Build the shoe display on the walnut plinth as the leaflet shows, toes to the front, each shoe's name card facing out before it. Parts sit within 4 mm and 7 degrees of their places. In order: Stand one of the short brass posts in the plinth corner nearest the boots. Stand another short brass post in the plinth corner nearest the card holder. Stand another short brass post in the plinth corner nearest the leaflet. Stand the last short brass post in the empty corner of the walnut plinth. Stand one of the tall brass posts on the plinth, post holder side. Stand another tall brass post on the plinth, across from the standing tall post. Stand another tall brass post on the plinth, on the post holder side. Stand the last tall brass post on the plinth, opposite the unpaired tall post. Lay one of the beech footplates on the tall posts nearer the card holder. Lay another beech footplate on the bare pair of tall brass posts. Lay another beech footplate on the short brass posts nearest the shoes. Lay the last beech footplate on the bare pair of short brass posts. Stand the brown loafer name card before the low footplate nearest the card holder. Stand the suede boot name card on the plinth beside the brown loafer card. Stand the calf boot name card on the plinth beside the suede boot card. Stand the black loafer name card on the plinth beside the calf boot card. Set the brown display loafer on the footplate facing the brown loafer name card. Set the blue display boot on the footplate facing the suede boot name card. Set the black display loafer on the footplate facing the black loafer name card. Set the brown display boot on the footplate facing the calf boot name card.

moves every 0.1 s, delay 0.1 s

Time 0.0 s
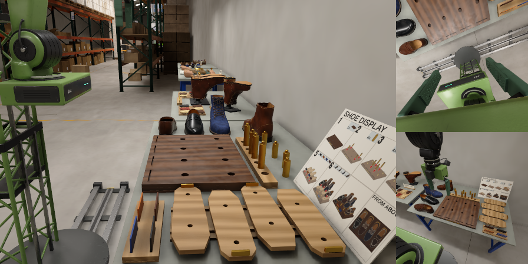C517 R433489531499600500496500400104e360336535

hold
R500501500
R500505500e500505500
R500511500e499511500
R500515500e498517500
R500519500e499520500
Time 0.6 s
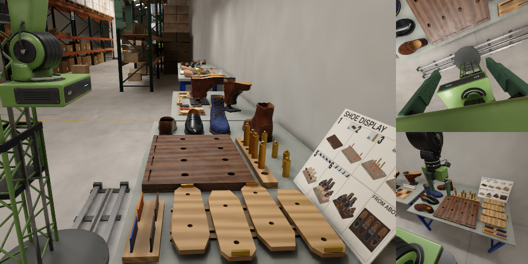C517 R433492531499600500496500400104e360340535

R500524500e503521500
R500527500e506521500
R500525500e505521500
R500522500e501521500
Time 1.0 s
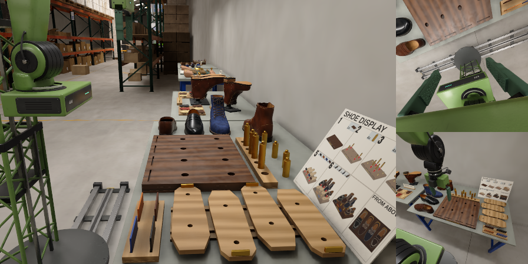C517 R433504531499600500496500400104e362350535

R500520500e499521500
R500519500e498521500
R500520500e499521500
R500521500e500521500
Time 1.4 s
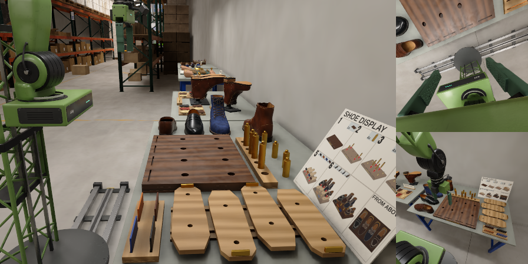C517 R433512531499600500496500400104e362359535

R500520500e499521500
R500520500e500521500
R500520500e499521500
R501521500e499521500
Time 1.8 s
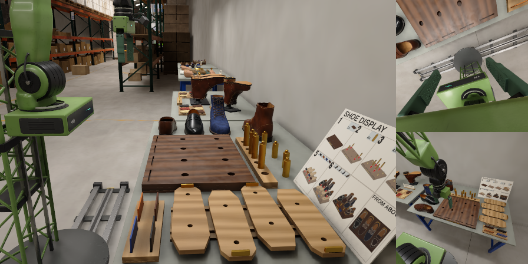C517 R433521531499600500496500400104e362368535

R500522500e501521500
R500522500e501521500
R500520500e499521500
R499520500e498521500
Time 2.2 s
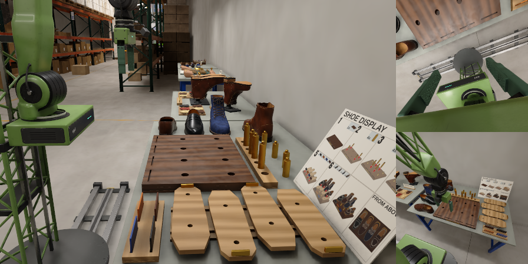C517 R433530531499600500496500400104e362377535

R500521500e500521500
R501521500e500521500
R500520500e499521500
R500518500e496521500
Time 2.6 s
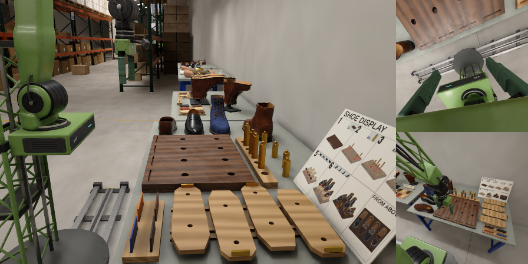C517 R433539531499600500496500400104e362386535

R500514500e493520500
R500508500e494513500
hold
R500502500
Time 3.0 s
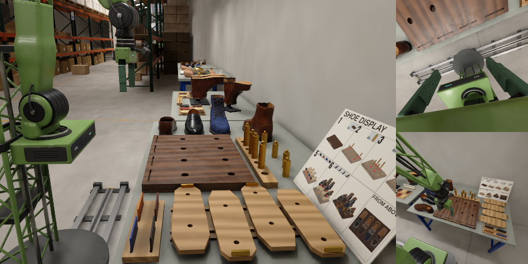C517 R433544531500600500496500400104e360392535

hold
hold
hold
R506500503500498500460
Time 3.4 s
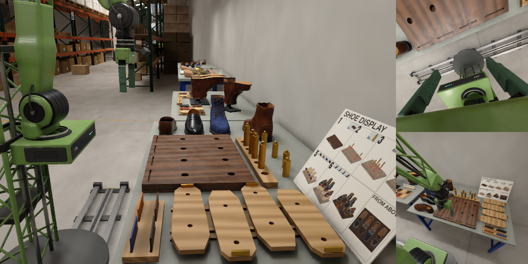C517 R433544531499600500496500400104e360391535

R514500506500495499460
R527501510500491499460
R538500514500488499460
R548501517500485498463
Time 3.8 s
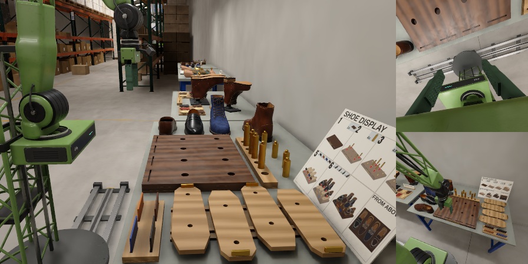C517 R444544535501600500508500400063e369392535

R550500519501483497500
R552500520501483497500
R553501520501483498500
R553501520501482498500
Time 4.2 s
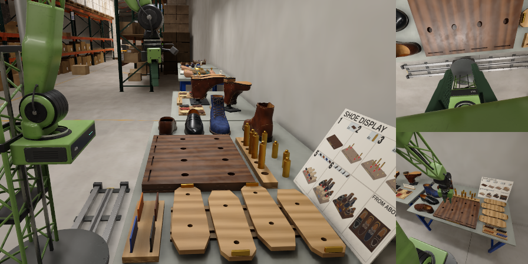C517 R463544542503600501529500404040e386395538

R552500520501482497500
R552500520501483497500
R552500520502483497500
R552501520502483498500
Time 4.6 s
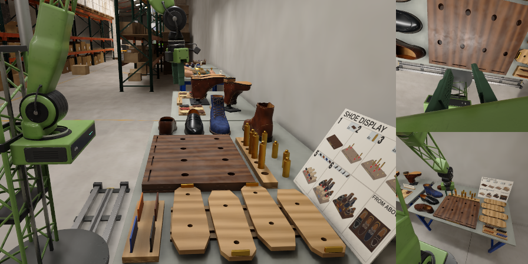C517 R486544551506600503553500415040e403400541

R551502520502483498500
R551507520502483498500
R550512520502483498500
R549517520502484497500
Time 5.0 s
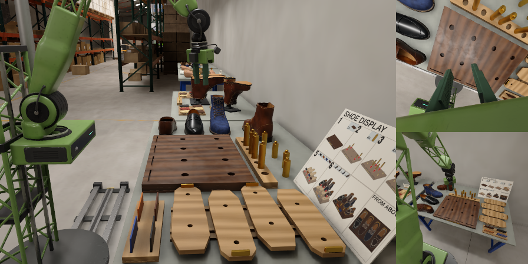C517 R508546560506600508573501432040e421407545

R547522519502485498500
R545526518502485498500
R544529517502485498500
R543530517502486498500
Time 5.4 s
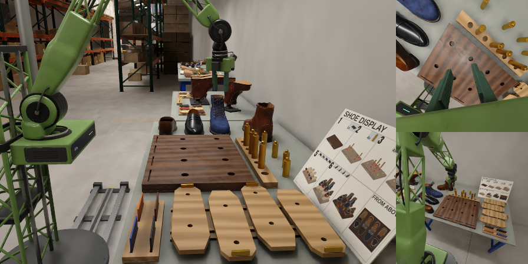C517 R528556568506599512587501451040e441418549

R543531517502486499500
R542531517502486499500
R542531516502486499500
R542531516502486499500
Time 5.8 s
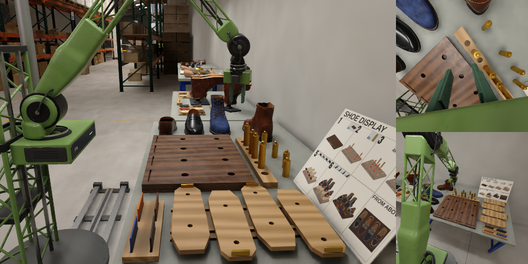C517 R546569576504599516596501470040e460432553

R542531516502486499500
R541530517502486499500
R541530517502486499500
R539532516502487499500
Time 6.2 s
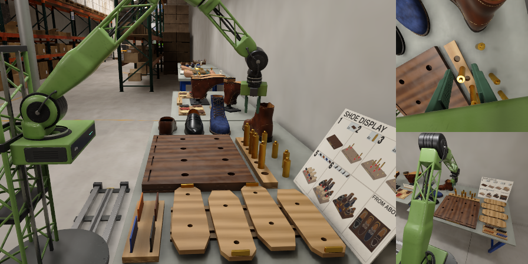C517 R564582583501598519600501492040e477449557

R535531514502488499500
R525527510501492499500
R514522506501496499500
R505513503501498499500
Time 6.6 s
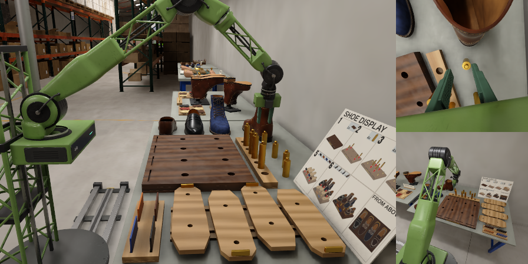C517 R577595588498598520600501507040e488463560

R502509500
hold
hold
R499500500
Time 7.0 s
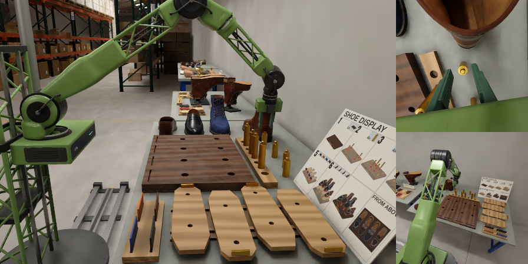C517 R578598589498598521600500508040e489465560

hold
R500501500
R499506500
R499514499
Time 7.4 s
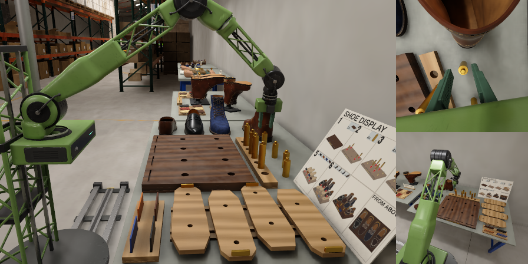C517 R578598589499598521600500508040e489465560

R499524499
R500529500
R500526500
R500518500
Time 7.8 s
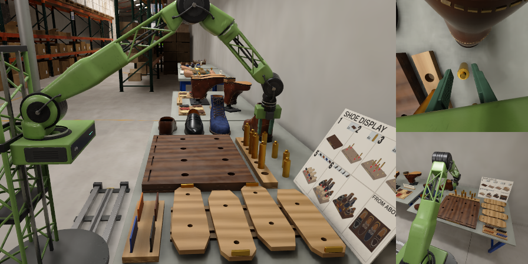C517 R577609588498598521600500508040e493471560

R500509500
hold
hold
R500500500
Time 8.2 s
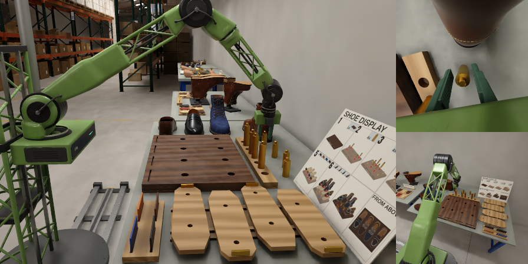C517 R577612588498598521600500508040e494472560

hold
R500500500499500500476
hold
R500500500500500500500
hold
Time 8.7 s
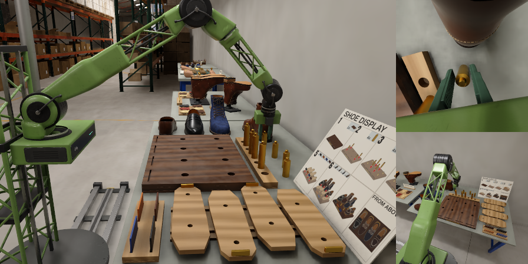C517 R577612588498598520600500508024e494472561

R500500500
hold
hold
hold
R500494500
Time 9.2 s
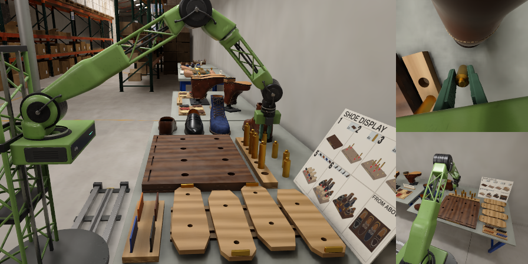C517 R577612588498598521600500508024e494472561

R498486500
R491474500
R481467500
R468470500
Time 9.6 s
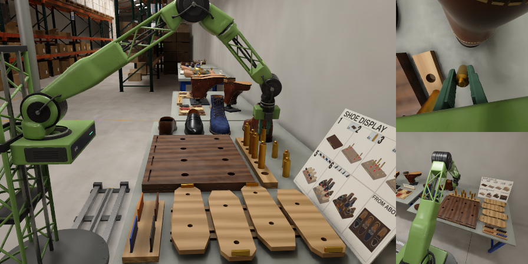C517 R573602588499598521600500508024e489464560

R458478500
R451489500
R447495500
R446499500
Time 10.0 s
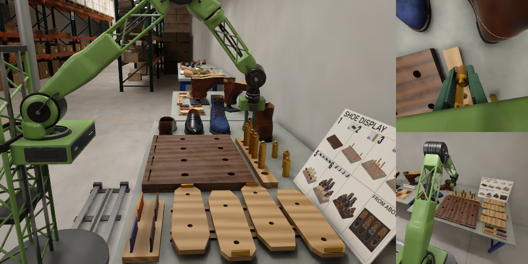C517 R553596588499598521600499508024e477449560

R446500500
R447500501
R450500501
R458500500
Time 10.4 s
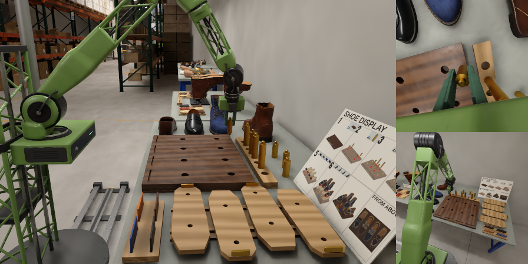C517 R531596589499598521600499508024e467439561

R467502499
R481505500
R491507500
R498507500
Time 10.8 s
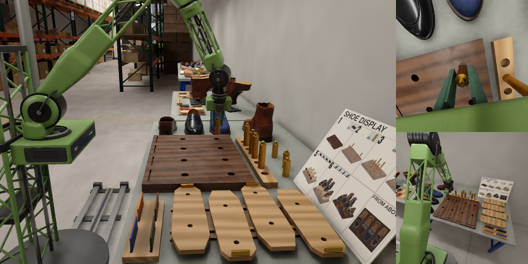C517 R521598588498598521600500508024e464437562

hold
hold
R500499500
R500500500
R500506500
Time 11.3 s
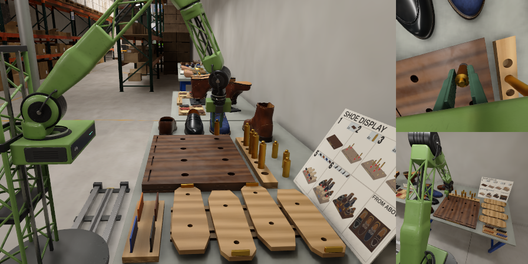C517 R521599588498598521600500508024e464437562

R499512500499500500500
R500513500
R500510500
R500511500
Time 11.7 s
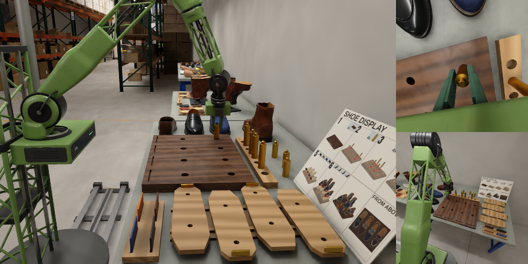C517 R521604588498598520600500508024e467440563

R500514500
R499515500
R499512500
R499506500
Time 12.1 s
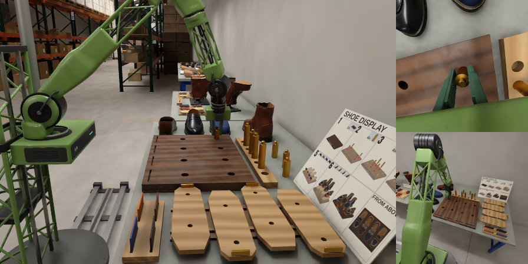C517 R521609588499598520600499508024e471444564

hold
hold
R499501500500500501516
hold
hold
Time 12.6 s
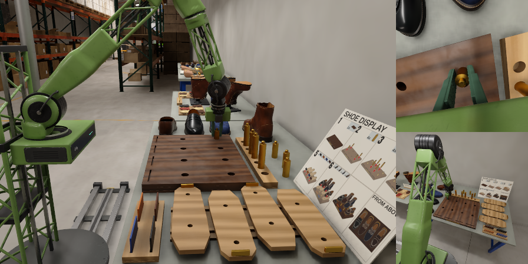C517 R521610588498598520600500508030e471444564

hold
R500497500
R500492500
R500481500
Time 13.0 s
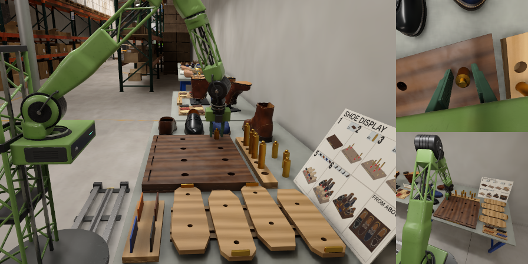C517 R521609588498598520600500508040e470443564

R500469500
R502460499
R506458496499500500500
R515464491498500500500
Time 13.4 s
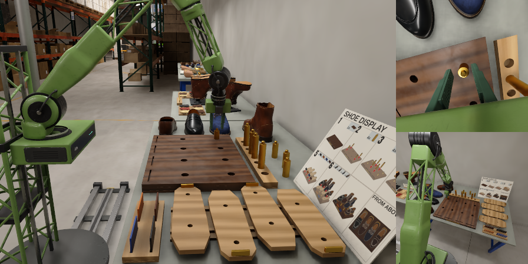C517 R522595588498598520600500508040e461434561

R525473484498500500500
R534486478497500500500
R540495474496500499500
R543500473496500499500
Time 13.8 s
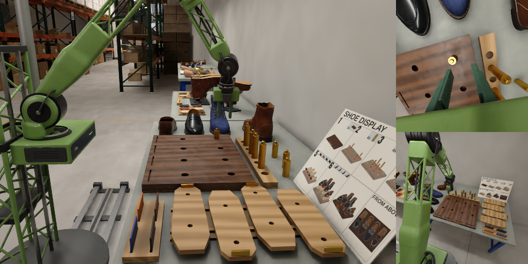C517 R533585580498599516600500508040e462435556

R544501471496500500500
R544500471496500500500
R544500472495500499500
R544501472495500499500
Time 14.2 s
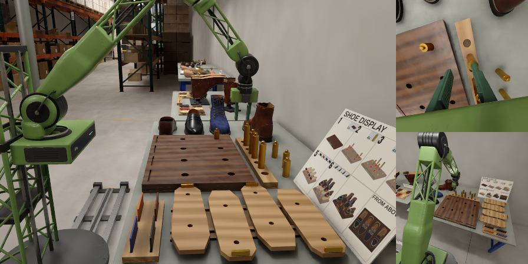C517 R552585568498599510600501508040e472443551

R544501472496500499500
R543504471496500499500
R541507473496500499500
R535516478496500499500
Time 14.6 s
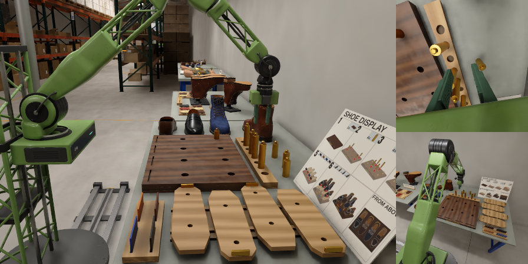C517 R571586556499600504600500508040e482453546

R526526483497500499500
R516527490
R508522495
R502512499
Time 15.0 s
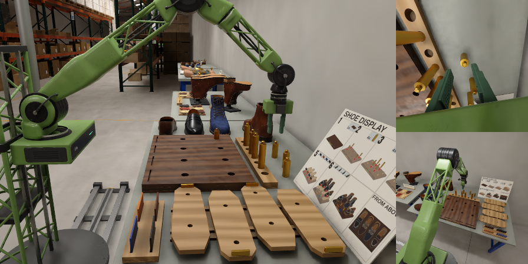C517 R581596550500600500600500508040e490463544

hold
hold
R499500500
hold
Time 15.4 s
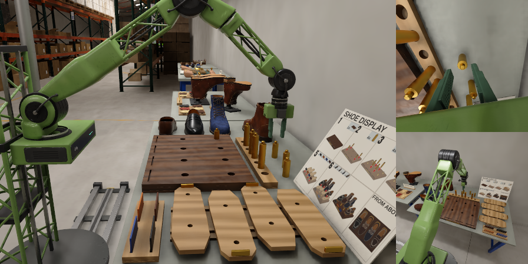C517 R581598550500600500600500508040e490463544

R500500500
R500501500
R501506500
R501513500499500500500
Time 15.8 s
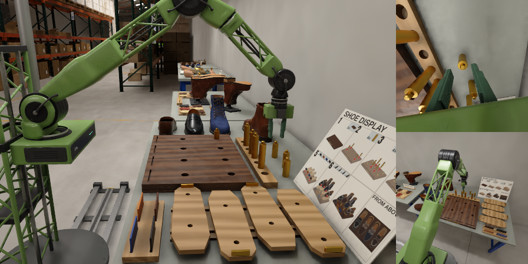C517 R581599550500600500600500508040e491464544

R501523500
R500529500
R500527500
R500518500
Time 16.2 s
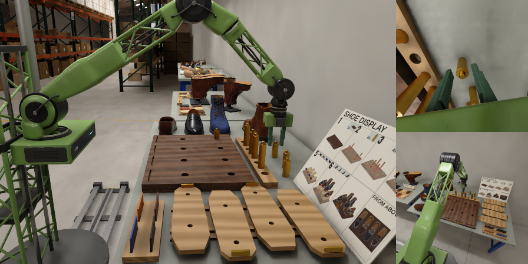C517 R581610550500600500600500508040e495470544

R500509500
hold
hold
hold
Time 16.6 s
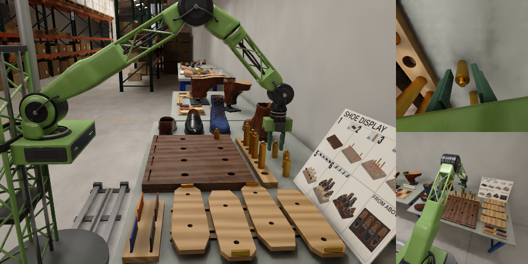C517 R581612550500600500600500508040e495471544

hold
R500500500500500500476
hold
hold
hold
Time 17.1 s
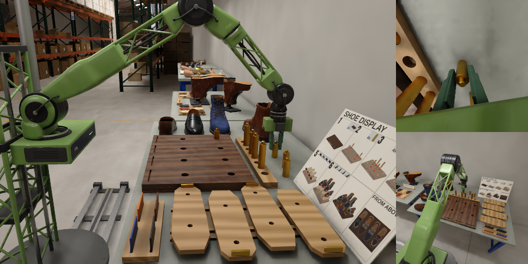C517 R581612550500600500600500508024e495471544

hold
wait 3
R500494500
R499486499
R496474495500498500500
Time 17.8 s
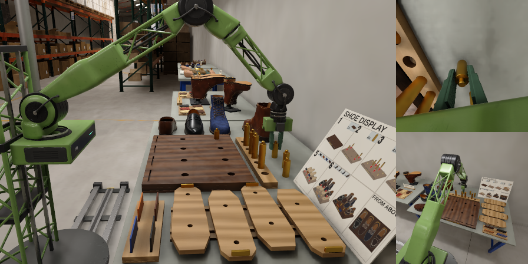C517 R581610550500600500600500508024e494470544

R492465490500495500500
R487458485500492500500
R483456481500490500500
R480457478500489501500
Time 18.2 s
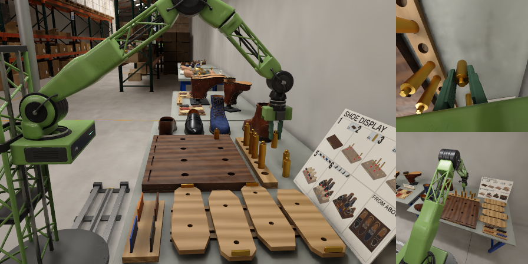C517 R577595545501600500599499517024e485457540

R480459477500489501500
R480463478500489501500
R482468480500490500500
R487478485500492500500
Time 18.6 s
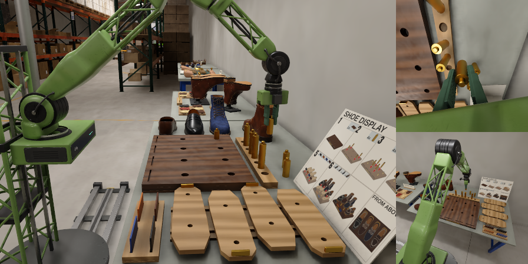C517 R569578535500600500594500533024e475444535

R492488490500495500500
R497497496
hold
hold
